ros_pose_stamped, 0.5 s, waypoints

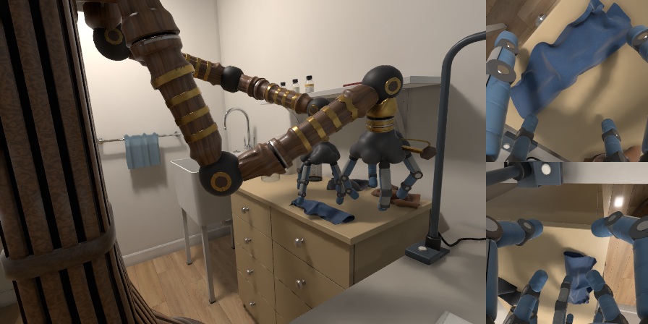R 615 -408 269, 21 13 -97, -67 74 -5, 89, tips 0 -54 179, 54 0 179, 0 54 179, -54 0 179. L 633 -192 216, 0 0 -100, 1 100 0, 163, tips 0 103 178, 94 0 188, 0 -80 184, -96 0 186. Base. Camera 0 -781 494, 48 86 -18, 86 -50 -7
right_pose: {position: {x: 0.6145, y: -0.4084, z: 0.2693}, orientation: {x: -0.362, y: 0.924, z: 0.023, w: 0.122}}
right_gripper: {position: 0.0893}
right_thumb: {thumb_x: 0.0000, thumb_y: -0.0544, thumb_z: 0.1792}
right_index: {index_x: 0.0545, index_y: 0.0000, index_z: 0.1788}
right_middle: {middle_x: 0.0003, middle_y: 0.0545, middle_z: 0.1793}
right_ring: {ring_x: -0.0544, ring_y: -0.0001, ring_z: 0.1791}
left_pose: {position: {x: 0.6329, y: -0.1915, z: 0.2161}, orientation: {x: -0.003, y: -1.000, z: -0.002, w: 0.002}}
left_gripper: {position: 0.1626}
left_thumb: {thumb_x: 0.0000, thumb_y: 0.1026, thumb_z: 0.1780}
left_index: {index_x: 0.0937, index_y: -0.0004, index_z: 0.1876}
left_middle: {middle_x: -0.0001, middle_y: -0.0795, middle_z: 0.1845}
left_ring: {ring_x: -0.0961, ring_y: -0.0002, ring_z: 0.1862}
base: {forward: 0.0000, left: 0.0000, turn_left: 0.000}

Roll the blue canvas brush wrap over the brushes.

right_thumb: {thumb_x: 0.0000, thumb_y: -0.0545, thumb_z: 0.1792}
right_index: {index_x: 0.0546, index_y: 0.0000, index_z: 0.1787}
right_middle: {middle_x: 0.0003, middle_y: 0.0546, middle_z: 0.1792}
right_ring: {ring_x: -0.0545, ring_y: -0.0001, ring_z: 0.1790}
left_gripper: {position: 0.1861}
left_thumb: {thumb_x: 0.0000, thumb_y: 0.1164, thumb_z: 0.1723}
left_index: {index_x: 0.0811, index_y: -0.0004, index_z: 0.1901}
left_middle: {middle_x: -0.0001, middle_y: -0.0908, middle_z: 0.1827}
left_ring: {ring_x: -0.0922, ring_y: -0.0001, ring_z: 0.1867}
base: {forward: 0.0002, left: -0.0001, turn_left: 0.000}
